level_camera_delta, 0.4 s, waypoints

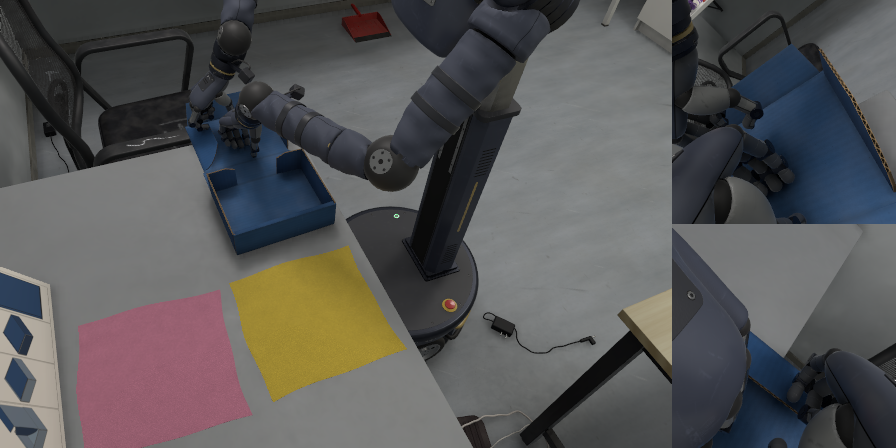R -245 815 968, 13 99 7, -87 15 -47, 22, tips 16 21 107, 17 71 107, 6 44 75, -10 40 66, -21 39 60. L -158 814 899, 3 100 -4, 56 -5 -83, 28, tips 15 -25 125, 21 -68 125, 4 -69 125, -13 -69 121, -28 -70 109. Base. Camera 1633, 4 77 64, 100 -6 0

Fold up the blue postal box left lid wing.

R501507501500500500501t500500500i499502501m500500501r500500500l500500500 L501512496497500499503t500500500i500493502m500500500r500500500l500500500 B500500500
